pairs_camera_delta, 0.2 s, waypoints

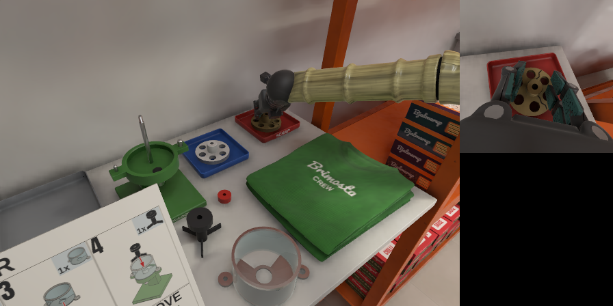R 120 -139 975, -6 11 99, 99 -7 7, 50. Base. Camera 558, -2 -78 -63

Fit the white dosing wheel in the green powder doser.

position x=+1 y=-4 z=-13 | base forward=+0 left=+0 turn_left=+0.0
